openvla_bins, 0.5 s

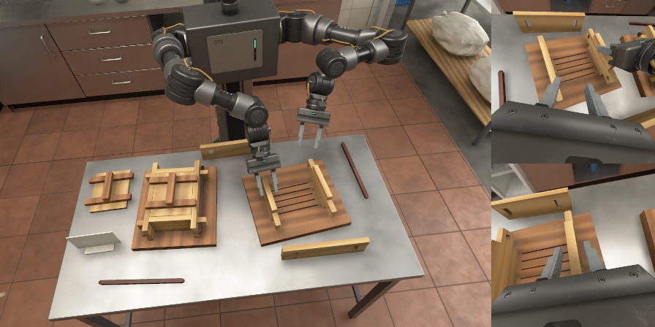R 79 94 1094, 20 97 12, -97 21 -11, 41. L 221 -70 1119, -16 97 17, -96 -20 19, 47. Base. Camera 1849, -3 -60 -80

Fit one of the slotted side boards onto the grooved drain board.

47 109 106 130 127 128 112 71 100 175 132 170 184 108 128 128 128
